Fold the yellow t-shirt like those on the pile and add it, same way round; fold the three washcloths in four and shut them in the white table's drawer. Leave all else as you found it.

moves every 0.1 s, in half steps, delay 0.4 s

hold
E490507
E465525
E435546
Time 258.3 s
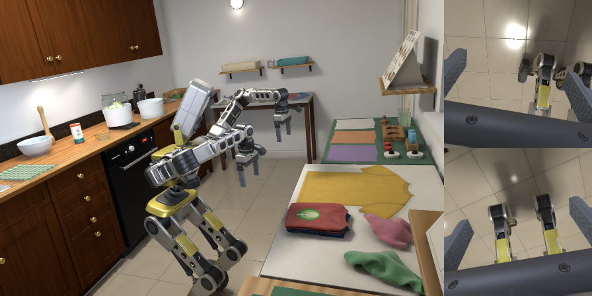C518 R506645572500600500447500415110e451599527 L557629653500600500447500415110e512581710

E417560
E420557
E444540
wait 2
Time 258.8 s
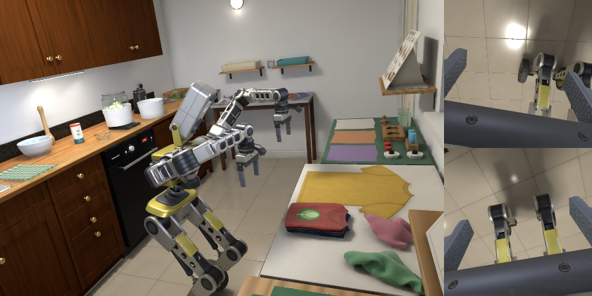C518 R506645572500600500447500415110e451599527 L557629653500600500447500415110e512581710

hold
hold
hold
hold
hold
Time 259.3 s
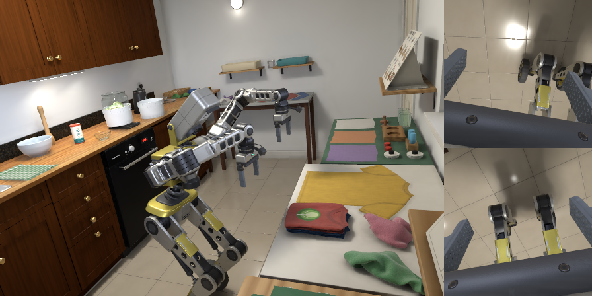C518 R506645572500600500447500415110e451599527 L557629653500600500447500415110e512581710

R500494500e500494500 L500494500e500494500
R500482500e500482500 L500482500e500482500
R500468500e500468500 L500468500e500468500
R500458500e500460500 L500458500e500460500
R500448500e499454503 L500448500e499454498
R500450500e499454503 L500450500e499454498
R500454500e500456500 L500452500e499456498
R500458500e500458500 L500458500e500458500
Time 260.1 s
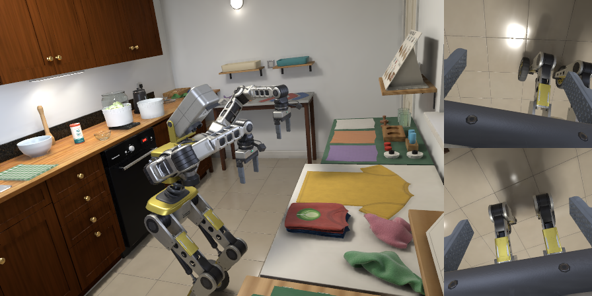C518 R506640572500600500447500415110e451596527 L557624653500600500447500415110e512578710

R500460500e500458500 L500460500e500458500
R500460500e500460500 L500462500e500460500
R500462500e500462500 L500462500e500460500
R500460500e500460500 L500460500e500460500
R500460500e500460500 L500460500e500460500
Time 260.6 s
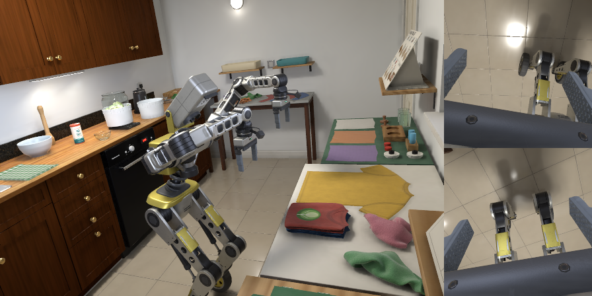C518 R506627572500600500447500415110e451583527 L557611653500600500447500415110e512566709

R500462500e500460500 L500460500e500460500
R500462500e500462500 L500462500e500460500
R500468500e501464497 L500468500e501462502
R500480500e501472497 L500480500e502472503
hold
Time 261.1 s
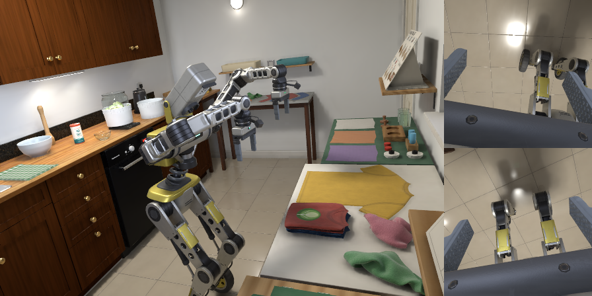C518 R506616572500600500447500415110e451572527 L557600654500600500447500415110e512554709

hold
hold
hold
hold
B500500501
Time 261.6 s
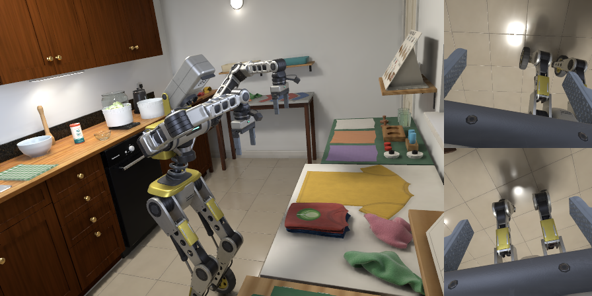C518 R506611572500600500447500415110e451564527 L557595653500600500447500415110e512546710

B503500507
B507500517
B511500529
R503500501 B515501540
L499500503 B519501549
B522501557
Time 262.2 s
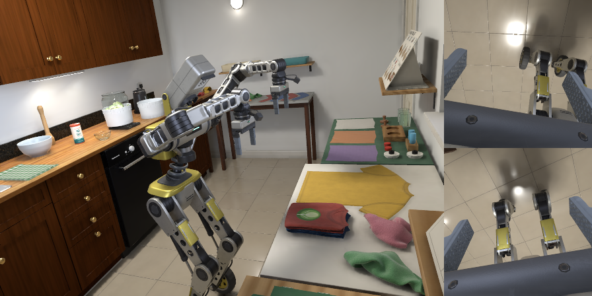C518 R507611573500600500448500415110e452564527 L557594654500600500448500415110e512547710

B524501564
R501500502 B526502570
L501500502 B528502574
B530502577
B530502578
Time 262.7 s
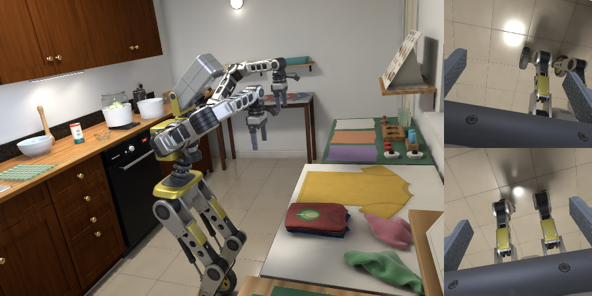C518 R521610581500600500460500409110e476564528 L560594669500600500460500408110e506547719

B529502578
B528502576
B527502573
B526502567
B523501560
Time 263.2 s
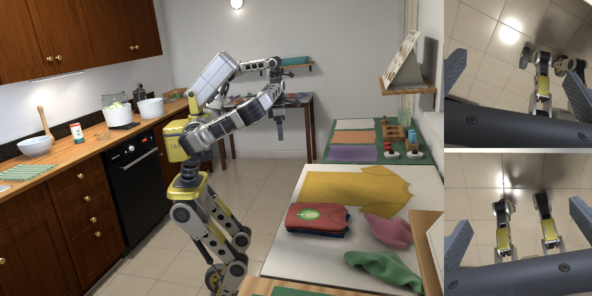C518 R549611605500600500489500401110e518564541 L559595701500600500489500401110e494547732

B520501553
B517501544
B513501534
R500500498 L500500498 B509500523
B504500512
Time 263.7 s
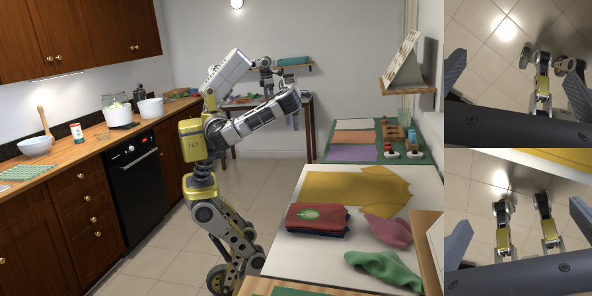C518 R565611633500600500516500401110e553564562 L550595727500600500516500401110e479547740

R499498496 L503498497 B502500501
B506500488
B513499475
R504502499 L504502499 B519499462
B525499451
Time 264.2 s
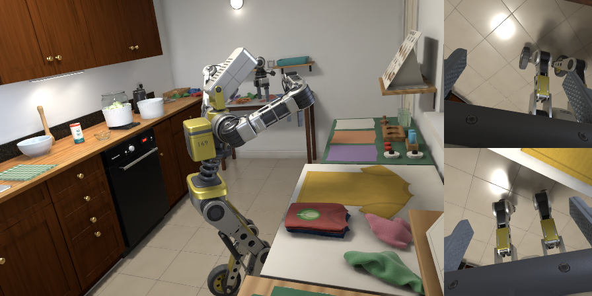C518 R570611645500600500527500404110e566564574 L544595738500600500527500404110e472547742

B530499441
L502500498 B533498434
R502502498 B536498429
B537497426
B537497425
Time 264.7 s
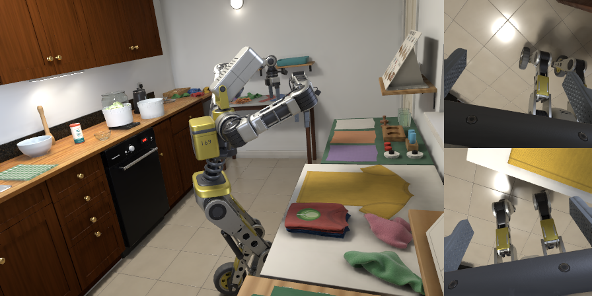C518 R578610636500600500516500401110e567564565 L563594730500600500517500401110e492546743

B536497426
B535498431
L500500500 B531498438
B527499446
B521499456
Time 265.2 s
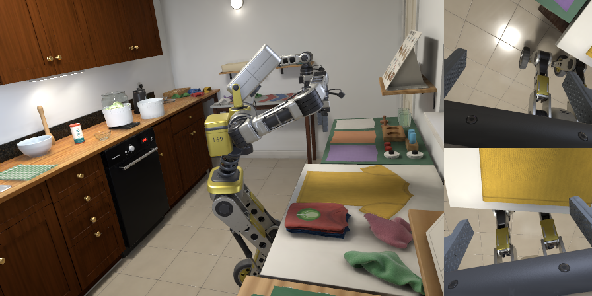C518 R596611609500600500489500401110e566565544 L606595704500600500490500401110e541546735

B516500468
R499498503 L497500503 B509500482
hold
R499498504 L498498505
hold
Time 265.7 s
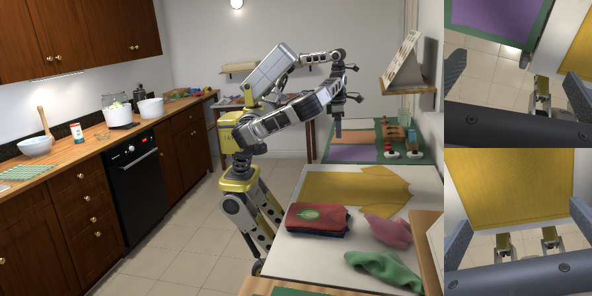C518 R605611584500600500467500405110e560565527 L636595674500600500468500405110e580546719

hold
hold
hold
R501504496500504500500
R501508491500510500497
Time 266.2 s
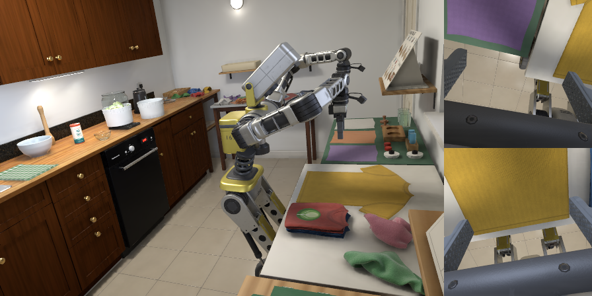C518 R605610581500600500465500406110e560564526 L639594671500600500465500406110e584546717

R502510489500512500500
R502510489500512500500
R502512489500514500500
R502512489500514500496
R502514487500514500500
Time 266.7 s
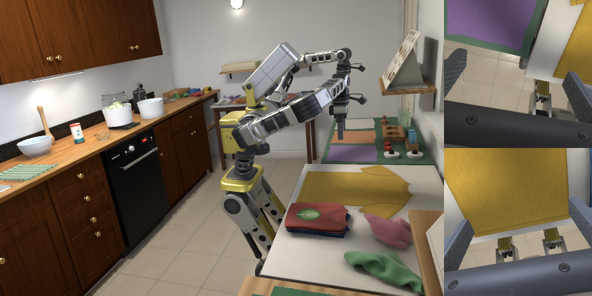C518 R606611580500600500461500408107e559565525 L639594670500600500465500406110e584546717

R503514486500516500500
R503514486500518500500
R503514484500520500495
R504516482500520500500
R504518482500520500497
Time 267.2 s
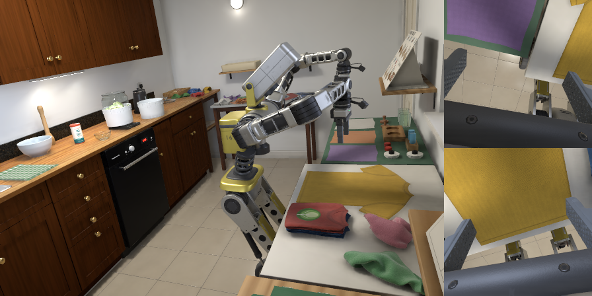C518 R606614577500600500450500414103e558566523 L639594670500600500465500406110e584546717

R503520480500522500500
R505520479500524500497
R504522477500526500500
R504522477500528500496
R504524475500528500500
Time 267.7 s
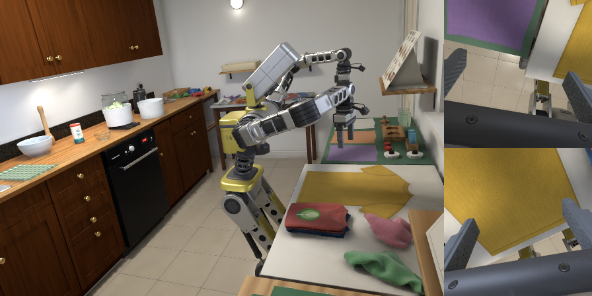C518 R607619572500600500435500424095e557568520 L639594670500600500465500406110e584546717

R505524473500530500496e490504489
R505526473500530500500
R505526473500532500495
R505528473500534500500
R506528470500534500496
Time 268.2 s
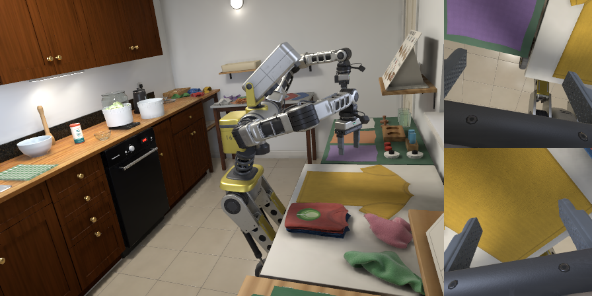C518 R608625566500600500418500443088e555571517 L639594670500600500465500406110e584546717

R506528470500534500500
R506528470500534500496
R506528470499534498500
R506528470499534498495
R506528470500534500500
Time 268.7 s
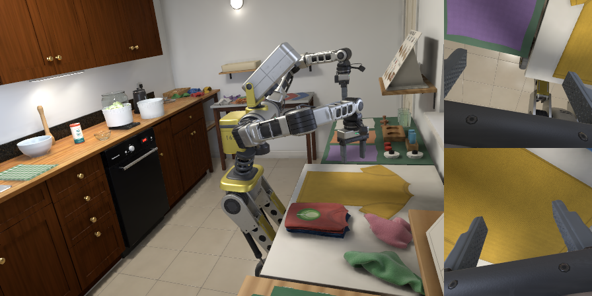C518 R609631559500600500405500468075e552573514 L639594670500600500465500406110e584547717

R506528470500534500496
R506528470500532500500
R505528473500532500497e496506495
R505526473500532500500e497502497
R505524473500530500496
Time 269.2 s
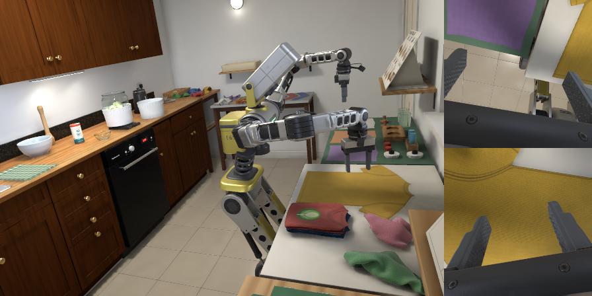C518 R611640550500600500400500503066e550577511 L639594670500600500465500406110e584547717

R506522475500528500500
R504522475500528500497
R504522477500526500500
R505522479500524500497
R503520480498524501500
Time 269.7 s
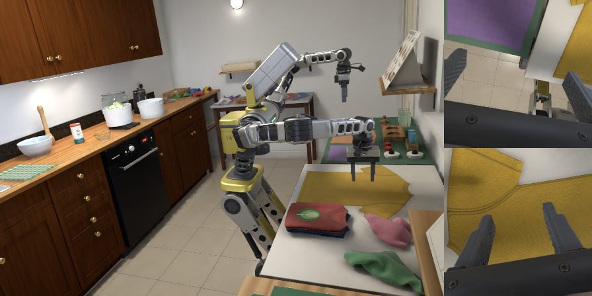C518 R612647542500600500406500533055e549579510 L639594670500600500465500406110e584547717

R503518480498522501500
R505516483500520500500
R505516483499518498496
R503514484499518498500
R502512487500516500500
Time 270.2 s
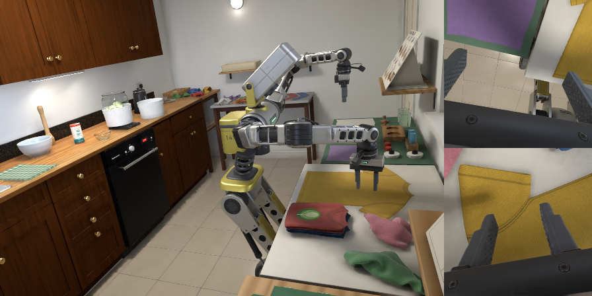C518 R613653536500600500417500555049e549582509 L639594670500600500465500406110e584547717

R502512487500516500500
R502512489500514500496
R502512489500514500500
R502512489500512500500
R502510489500512500500
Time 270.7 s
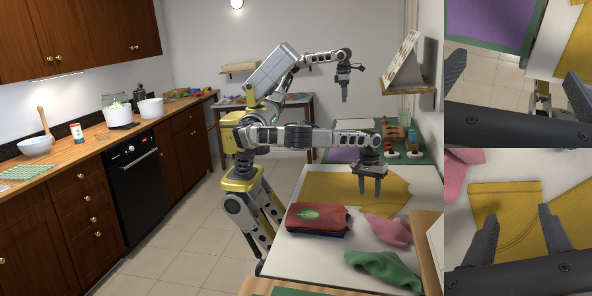C518 R614657531500600500428500569045e548584508 L639594670500600500465500406110e584547717

R503508490500512500500
R502506495
hold
hold
hold
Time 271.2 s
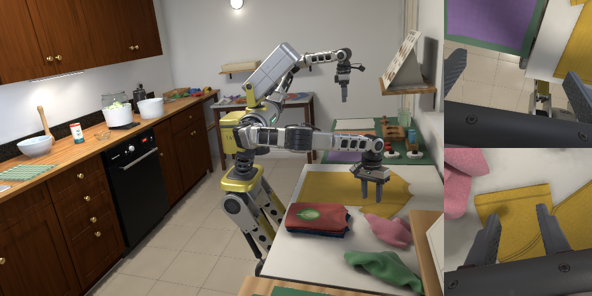C518 R615660529500600500436500577041e548586508 L639594670500600500465500406110e584547717

hold
L499502503500498500500
L496502508499494503500
L494504513497490503500
L491508516495486504500
L488512519496484506500e487504516
L485514523495480508500e484502514
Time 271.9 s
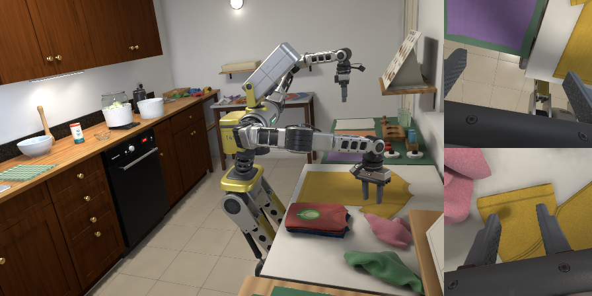C518 R615661528500600500439500579041e549586508 L639595671500600500465500406110e584547717

L481516524493476509500e482508520
L477518525491472512500e482514526
L475522526492470514500e482518528
L471526525491468516500e481520528
L468530524488464519500e477524532
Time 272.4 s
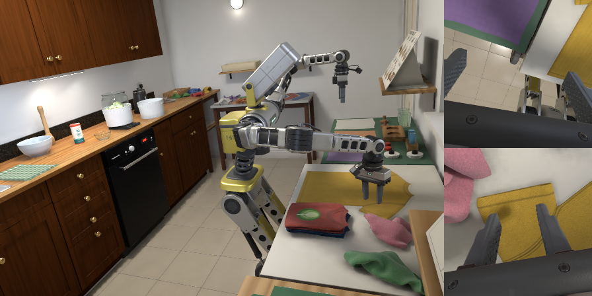C518 R615661528500600500439500579041e549586508 L636597675495600496479495402110e581548721

L464534519487464522500e477528532
L462536514486464524500e479534531
L458538507485462529500e480540533
L455540499484462531500
L452540490485464535500
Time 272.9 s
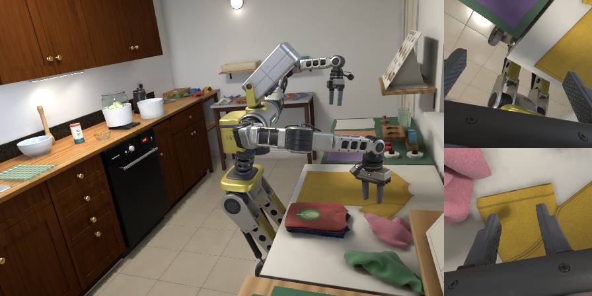C518 R615661528500600500439500579041e549586508 L629604682485597483510485402110e576554729

L451540482485468540500e488548526
R499500498 L450540474483472540500e494560525
L456544467480480539500e503576525
L471550462478496527500e519588517
L491558457476512511500e532598507
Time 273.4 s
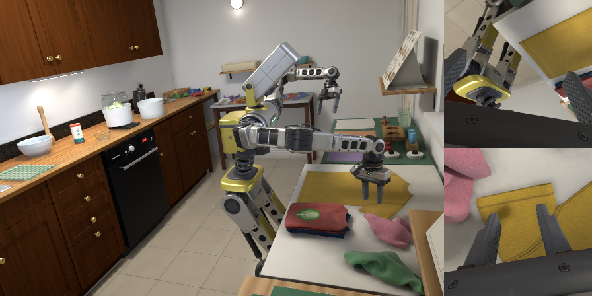C518 R615661528500600500439500579041e549586508 L619613684470588464544479413110e571564737

L502560452476520498500e542598498
L507558444474526493500e546598485
L506556434475530490500e550594473
L502552425476532487500e554584461
L499548415477534485500e555578452
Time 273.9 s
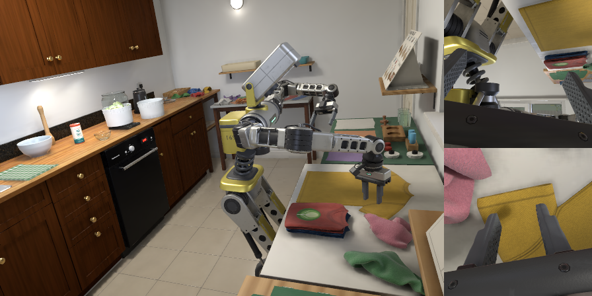C518 R615661528500600500439500579041e549586508 L608627674451566444562481424110e574586742

L494544408477536485500e557572441
L490538403479538482500e558564432
L484530399480540480500e557554424
L479524395482542479500e556544416
L472520393482542479500e554534408
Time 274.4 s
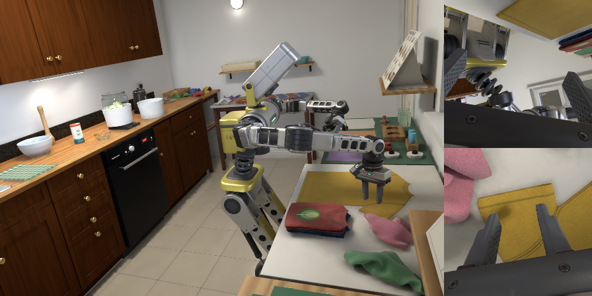C518 R615661528500600500439500579041e549586508 L609642655440558445536458417110e588610733

L468514395483544476500e550526403
L463510399484544474500e547516400
L458506402483544472500e539506398
L456504408485546471500e534496396
L454502415487546471500e528488396
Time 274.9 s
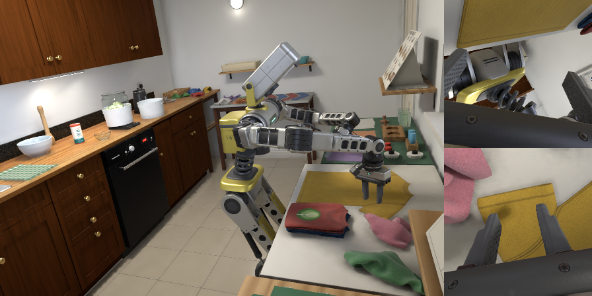C518 R615661528500600500439500579041e549586508 L603650627431560459494439421110e603625711

L453502419487544471500e521484399
L452500426489544470500e515478401
L452500432489544470500e509472401
L451500437489542470500e501470410
L454500444491540469500e496466414
